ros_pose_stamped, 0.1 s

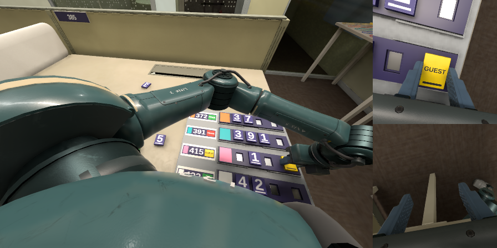R 551 -296 110, 0 -1 -100, -85 -53 0, 72. L 463 -80 34, 22 13 -97, 53 -85 1, 37. Base. Head 42 49. Camera 87 52 458, 48 44 -76, 67 -74 0
right_pose: {position: {x: 0.5511, y: -0.2960, z: 0.1104}, orientation: {x: 0.875, y: -0.485, z: 0.004, w: 0.001}}
right_gripper: {position: 0.0717}
left_pose: {position: {x: 0.4627, y: -0.0801, z: 0.0341}, orientation: {x: -0.952, y: -0.276, z: -0.127, w: 0.030}}
left_gripper: {position: 0.0370}
base: {forward: 0.0000, left: 0.0000, turn_left: 0.000}
head: {pan: 0.736, tilt: 0.864}

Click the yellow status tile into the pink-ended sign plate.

right_pose: {position: {x: 0.5510, y: -0.2958, z: 0.1104}, orientation: {x: 0.875, y: -0.485, z: 0.004, w: 0.001}}
left_pose: {position: {x: 0.4626, y: -0.0801, z: 0.0369}, orientation: {x: -0.953, y: -0.272, z: -0.128, w: 0.030}}
left_gripper: {position: 0.0000}
base: {forward: -0.0001, left: 0.0001, turn_left: 0.000}
head: {pan: 0.734, tilt: 0.863}
